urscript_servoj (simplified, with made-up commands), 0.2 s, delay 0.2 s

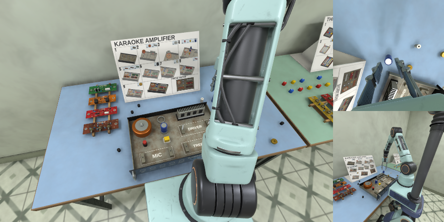R joints 14 32 -19 103 14 47 13, 460 -240 87, 0 0 -100, -80 -59 0, 46. Torso joints 318. Base. Camera -8 120 644, 58 -12 -81, -21 -98 0
servoj([0.2494, 0.5637, -0.3377, 1.7903, 0.2455, 0.8277, 0.2298])
rq_move(171)
set_torso([0.318])
set_base([0.000, 0.000, 0.0000])

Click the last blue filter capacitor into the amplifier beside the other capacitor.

servoj([0.2612, 0.6027, -0.3234, 1.8013, 0.2626, 0.7772, 0.2161])
